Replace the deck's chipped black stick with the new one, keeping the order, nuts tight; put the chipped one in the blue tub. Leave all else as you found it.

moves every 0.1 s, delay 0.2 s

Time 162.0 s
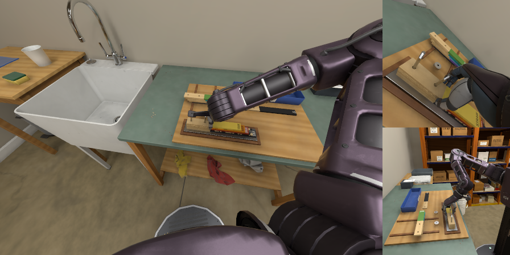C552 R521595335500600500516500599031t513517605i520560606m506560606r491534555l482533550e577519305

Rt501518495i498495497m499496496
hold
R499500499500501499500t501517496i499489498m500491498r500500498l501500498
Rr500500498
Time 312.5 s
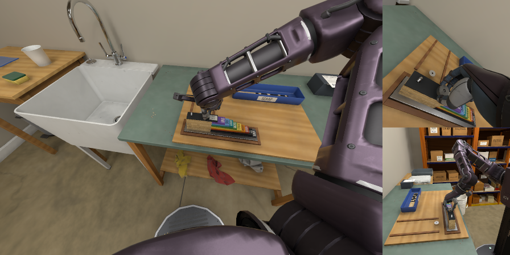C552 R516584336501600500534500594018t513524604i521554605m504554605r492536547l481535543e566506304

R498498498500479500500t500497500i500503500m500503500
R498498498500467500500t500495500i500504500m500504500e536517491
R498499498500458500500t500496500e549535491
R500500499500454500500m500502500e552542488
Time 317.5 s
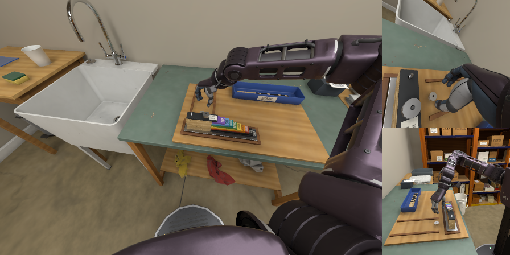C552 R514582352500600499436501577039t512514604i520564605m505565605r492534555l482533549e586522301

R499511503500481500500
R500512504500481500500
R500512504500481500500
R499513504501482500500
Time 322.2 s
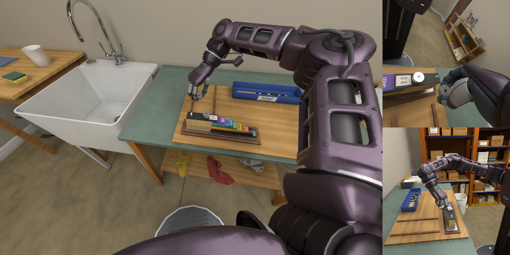C552 R508574348500600500421500438019t512524604i520554605m505556605r492536547l482535542e564523313

R485500478499495499500e499499500
R491499486500498500500e503502500
R497499494
hold
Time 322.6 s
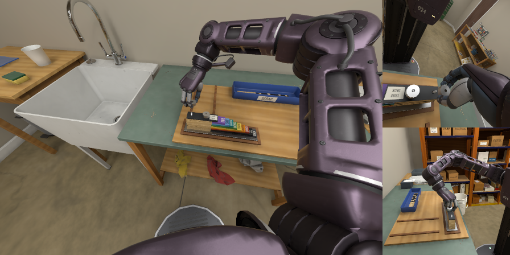C552 R502574339501600499431500428019t512524604i520554605m505556605r492536547l482535542e562520313

R499500499
hold
hold
R500506499
R501513498
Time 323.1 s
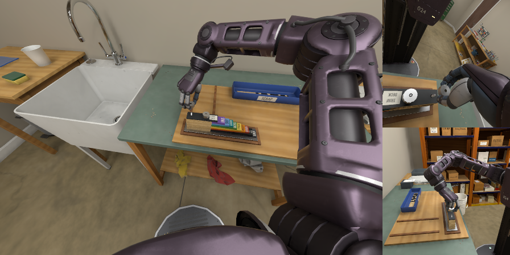C552 R502574338500600500431500428019t512524604i520554605m505556605r492536547l482535542e563521313

R501515498
R500513499
R500509499
R499508499
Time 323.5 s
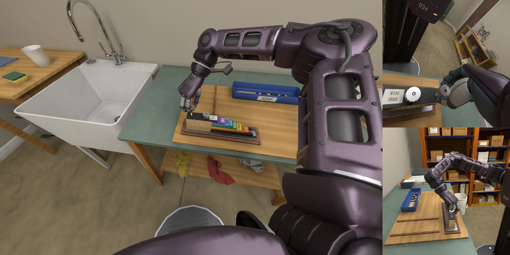C552 R502578338500600500431500428019t512524604i520554605m505556605r492536547l482535542e564523313

R499507499
R499506499
R499503499
hold
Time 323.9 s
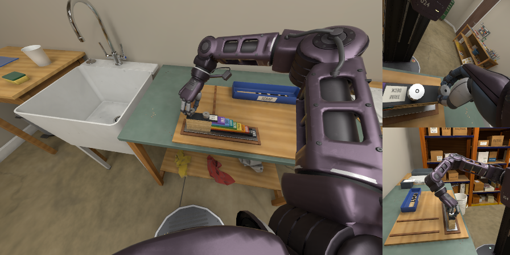C552 R502582338500600500431500428019t512524604i520554605m505556605r492536547l482535542e564525314

hold
R499499499500506500500
R499499499500514500500
R500499499500529500500e527506491
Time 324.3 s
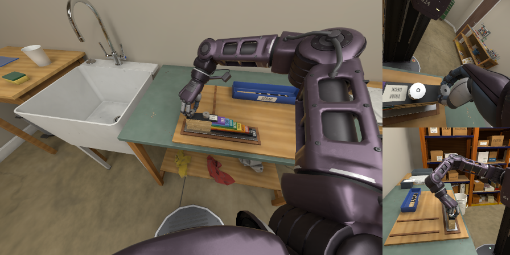C552 R502583338500600500431500428019t513524604i520555605m505556605r492536547l482535542e564526314

R500499499501543500500e538507485
R500499499501551500500
R499499499500552500500
R499499499500549500500e512472481
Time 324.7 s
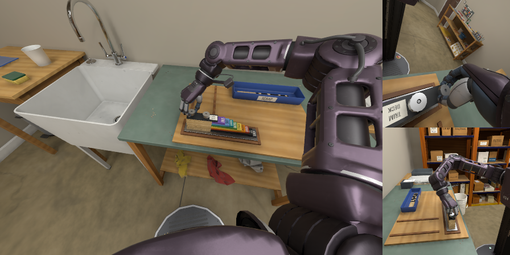C552 R502583338501600500408501460019t512524604i520555605m505556605r492536547l482535542e574527311

R499499499501545500500
R499499499500539501500
R499499499500532501500e473455485
R500499499499528500500e479471490
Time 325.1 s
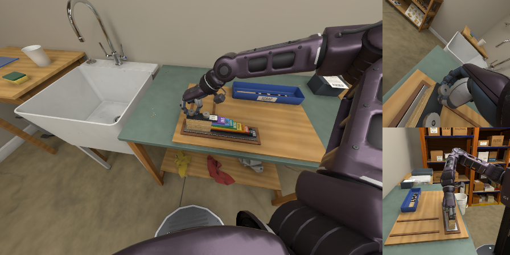C552 R502583338501600500405501531019t512524604i520555605m506556605r492536547l482535542e578515303

R500499499499526499500e493493498
R500500499500533499500e505513508
R499500499501544500500e505526517
R499499500501551500500e494528523
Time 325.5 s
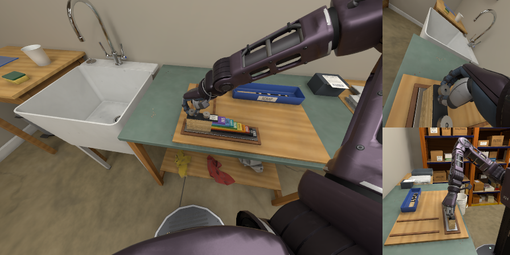C552 R502583337501600499430501571019t511525604i520555605m506557605r492536547l482535542e572505300

R500499500500552500500
R499499500500552500500e457490511
R499499499500553500500e441471500
R500499499501553499500e432465490
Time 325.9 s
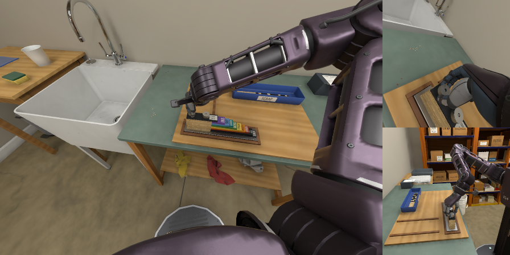C552 R502583338500600499485501599019t513525604i521555605m506556605r492536547l482535542e567511306

R500499499501552499500e441479492
R500499499500552499500e449491494
R501500499500551500500e454496494
R500499499501538500500e465498493
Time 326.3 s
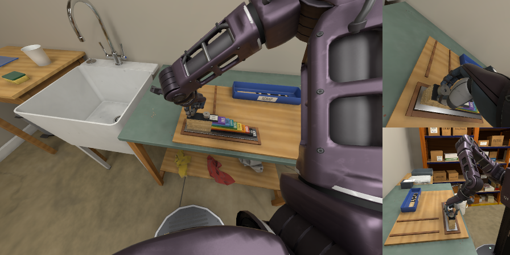C552 R502583338500600500566500575019t513524604i521555605m506556605r492536547l482535542e537500305

R500499498500518500500
R500499498
hold
Rt501513496i499494499
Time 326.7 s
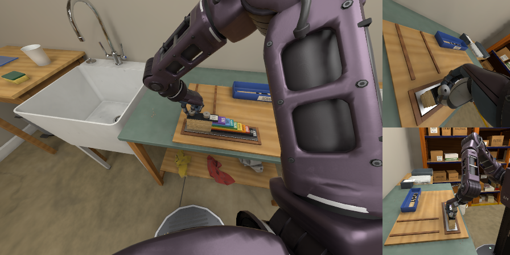C552 R502583338500600500592500539019t512524604i520555605m506556605r492536547l482535542e528499303

Rt500506498i499497499m500497499
R501499498500497500500t500499500i500500499m500501500
R501499498500491500500t500497500i500502500m500502500
R500499498500482500500t500496500i500504500m500504500
R500499499500469500500
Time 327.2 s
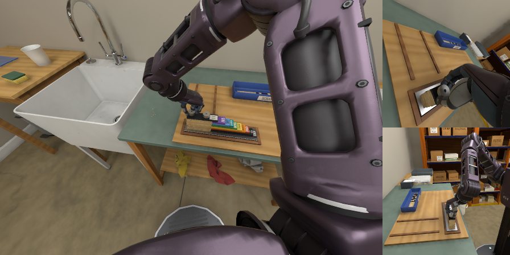C552 R502583338500600500590500543022t513521605i521556605m506557605r492536547l482535542e529499302

R500499499500454500500m500502500e534494499
R500499499500446501500i500501500r500498502l500499501e548499502
R499500498499443501500i500501500r500499505l500498504e564515508
R499500498500443500500r500499504l500499503e576535513
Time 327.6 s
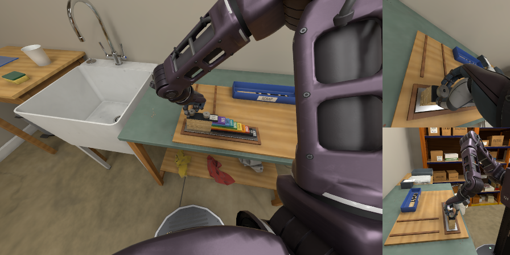C552 R502583338500600500549500587028t512519604i521559605m506560605r492535547l482535543e542497302

R500500500500443501500l501499505e576543508
R500500500500445501500r500500502e564541500
R499500499500446500500l501499503
R499500499500449500500r500500502
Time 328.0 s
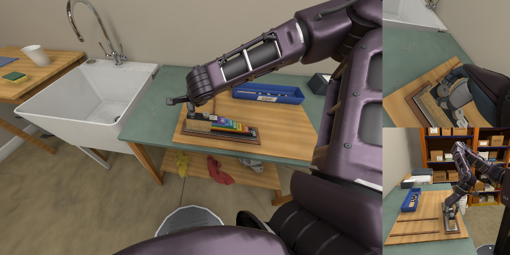C552 R502583338500600499478501598029t512519604i521560605m506560605r492534551l482533547e565508305

R499499500500454501500i499500500r500500502l500500501
R499499501500459501500l500500501e518524500
R500500501500459500500r500500502e514536506
R500501501500456500500
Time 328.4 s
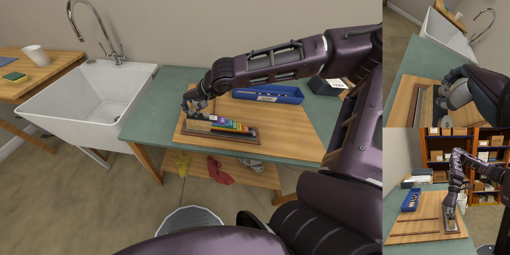C552 R502583338501600500419501559029t512519604i520560605m506560605r492534554l482533549e580517303

R499500500500452501500
R498499499500448501500
R499500499500445500500e474519520
R499500499500442500500e465509520
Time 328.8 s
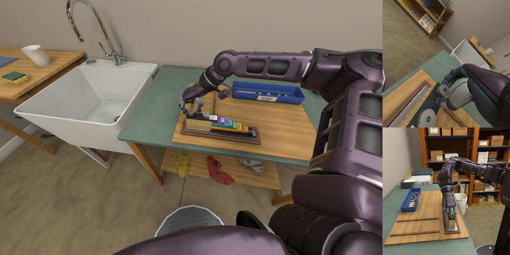C552 R502583338501600499400501498029t512519604i520560605m506560605r492534556l482532550e582531307

R498500499500449501500e463500517
R498500498500470500500
hold
hold
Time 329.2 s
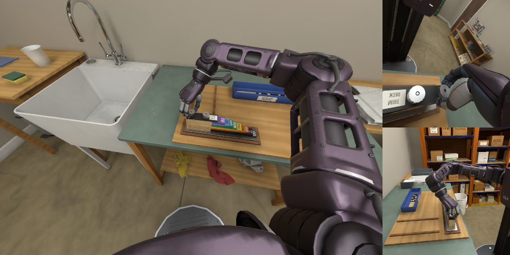C552 R502583338499600499428499430029t512519604i520560605m506560605r492534556l482532550e569537315

hold
Rt500505500i500496500m500495500
R499500499501501500500e500493499
R499500499501502500500i500496500e501491498
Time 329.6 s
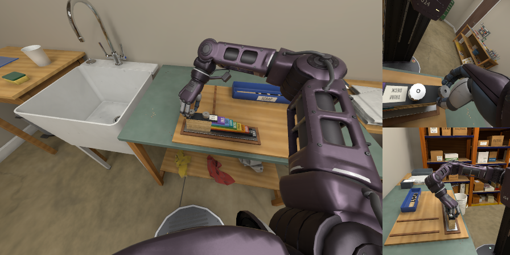C552 R502583338500600499431500428029t512519604i520560605m506560605r492534556l482532550e567536316

R499499498500504500500t500501500i500501500m499500500e502493498
R499499499500511500500t501506499i500499500m500498499r500500499e508496496
R499500499500521500500t501512497i500496499m500495498r500500497l500500498
R500500499500536500500t501515496i499494499m500494498l501500498
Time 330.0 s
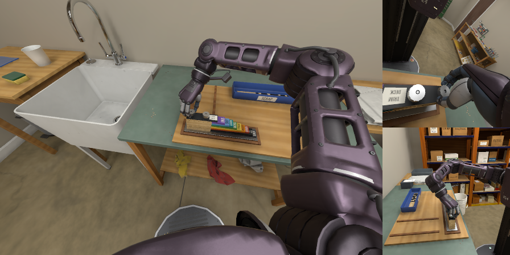C552 R502583338500600500425500434023t512521605i520557605m505556605r492534555l482532550e568533314

R500499499501549500500t502514496m499494498
R499499499501554500500i499495499m499492498r500500498l501500498
R499499499500552500500t502513496i499493498m500491497r500500498e516469480
R498499499500545500500r500500498l500500498
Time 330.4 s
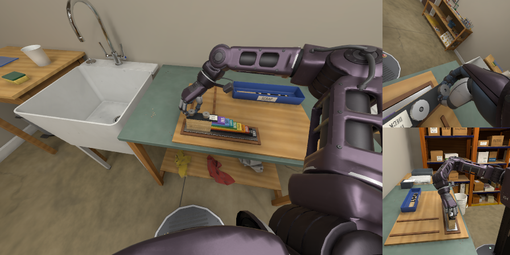C552 R502583338501600500402501483020t512524604i520556605m505556605r492534553l483532548e577531310

R498499499500539500500r499500498l500500498
R499499499500535501500r499500498
R500500498500534500500e489478493
R500500498499536500500t503514496r500501498l500501499e496501502
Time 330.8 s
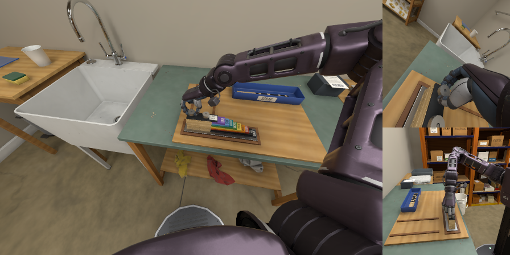C552 R502583338501600500410501544019t512523604i520555605m506556605r492534550l483533545e579516303

R500499500500538500500e500514509
R500499500500542500500e493517514
R499499499500549500500
R499499499500555500500r500501499l500501499e458488514
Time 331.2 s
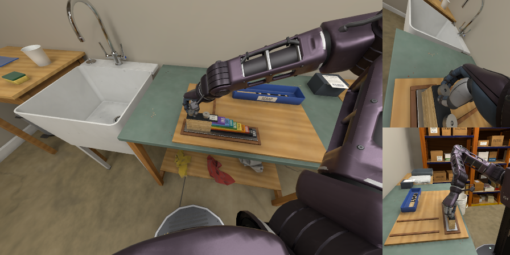C552 R502583338500600499445501584019t512524604i520556605m506556605r492535548l482534544e576513303

R499500499500557499500e441470506
R499500499500557499500e430460495
R500499499501558499500e431468490
R501499499501557499500e439482491
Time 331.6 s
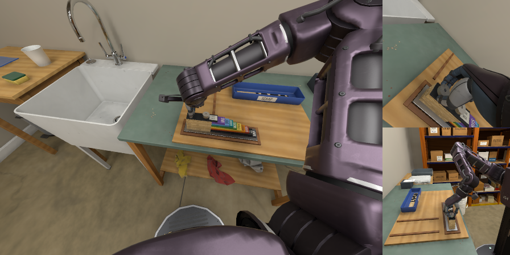C552 R502583338500600499531501595019t513524604i520555605m506555605r492535548l482535543e552505307

R501499500500557500500e448493494
R500499499500546500500e459497494
R500499499500524500500
R500499499500507500500
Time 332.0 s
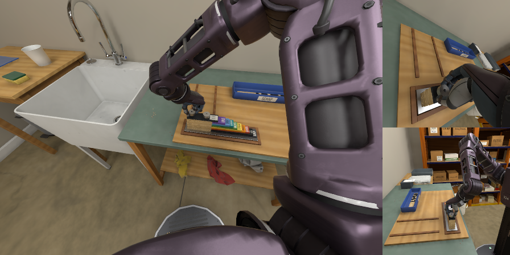C552 R502583338500600499586500550019t513523604i520555605m506554605r492535548l482535543e534500304

hold
hold
R500499499500498500500t501508498i500497499m500497499
R500499499500496500500t500501500i500499500m500499500
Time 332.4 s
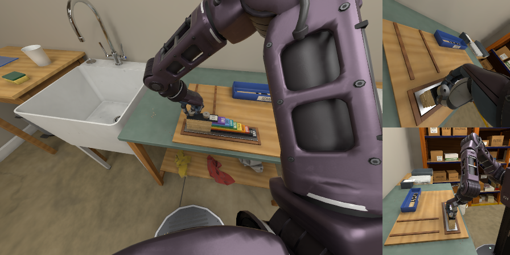C552 R502583338500600499592500539019t513523604i520555605m506554605r492535548l482535543e529500303

R500499499500488500500t500498500i500502500m500502500
R500499499500478500500t500496500i500504500m500504500
R500499499500464500500
R500499498500451500500i500502500e539496499
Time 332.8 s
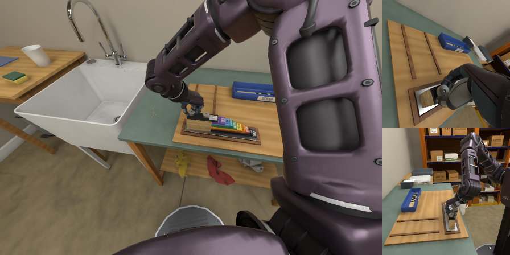C552 R502583338500600499584500555025t513520605i520557605m506557605r492535548l482535543e531499303

R499499498500444501500i500501500m500502500r500499502l500500501e555505504
R499500499500444501500r500499505l500499504e566519508
R499500499500443501500i500501500r500499505e574536510
R499500499500444501500r500500503l500499502e572543505
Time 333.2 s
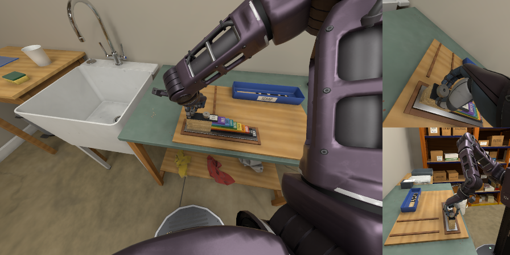C552 R502583338500600499531501595029t513518604i520559605m506559605r492535549l482534544e545498303

R500500500500445501500r500500502l500500501e561540497
R500500500500446500500r500500502l500500501e546531493
R500500500500451500500
R499499500500458501500r500500502l500500501
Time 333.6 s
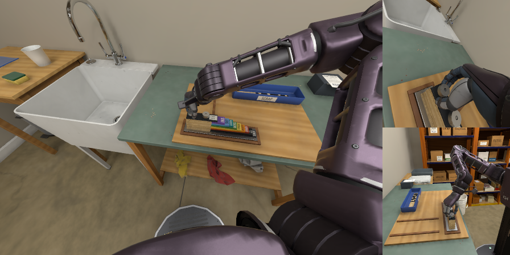C552 R502583338501600499452501588029t513518604i520560605m506560605r492534553l482533547e573513305

R499500500500461501500l501499502e509512499
R499499501500460500500
R499499501500460500500
R499500500500457501500
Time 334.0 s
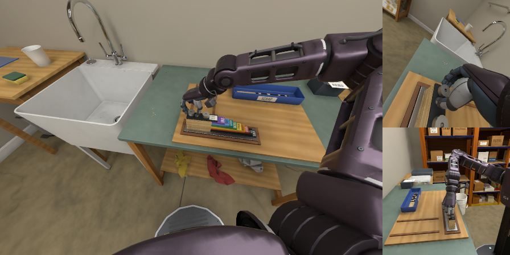C552 R502583338501600499410501543030t513518604i520560605m506560605r492534555l482533549e582520303

R499500499500451501500e486526517
R499500499500445500500
R498500498501442500500e466515521
R498501498500449501500e463504518
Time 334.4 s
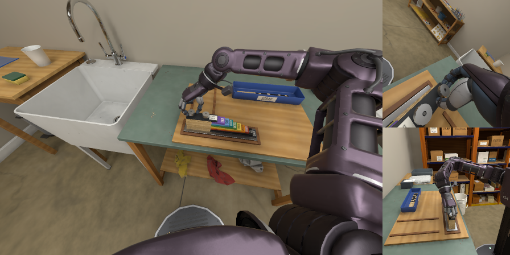C552 R502583338500600499403500478030t513518604i520560605m506560605r492534555l482532550e580532308

R499500499500471500500
hold
hold
hold
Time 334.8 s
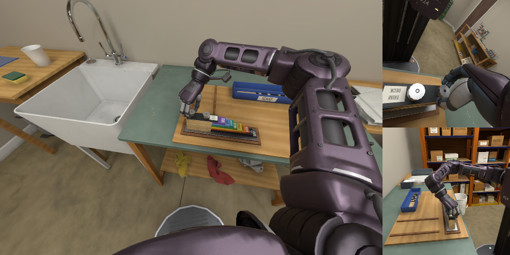C552 R502583338500600499431499428030t513518604i520560605m506560605r492534555l482532550e567535315

Rt500505500i500496500m500495500
hold
R499500499500502500500i500496500m500495500
R499500498500504500500t499500500i500501500m500499500
